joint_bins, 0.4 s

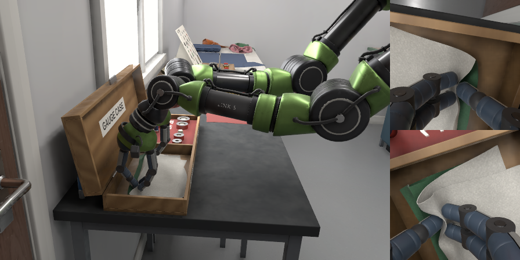R joints -15 33 64 -19 -62 -149, 711 -81 44, 0 0 -100, -98 20 0, 0, tips 0 -21 144, 12 -5 144, -12 -5 144. L joints -14 34 62 -13 -58 -159, 722 85 42, 0 0 -100, 100 6 0, 0, tips 0 10 146, 12 -6 147, -12 -5 147. Torso joints 678. Base. Camera 556 800 464, 5 -93 -36, -100 -6 3

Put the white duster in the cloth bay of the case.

129 136 111 127 137 130 0 128 128 128 128 128 128 128 128 128 129 136 111 127 137 129 0 128 128 128 128 128 128 128 128 128 128 128 128 128
